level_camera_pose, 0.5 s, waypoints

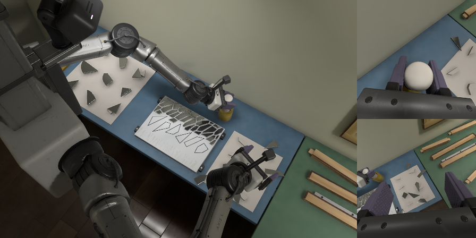R 224 943 362, 66 58 49, 59 0 -80, 94. L 197 1210 736, 83 55 10, 11 1 -99, 35. Base. Camera 1323, -1 88 48, 100 1 0
R556736341566558549559500420094 L549803434583555510511501401035 B500500500

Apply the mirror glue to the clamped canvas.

L544787426583555509511500401031
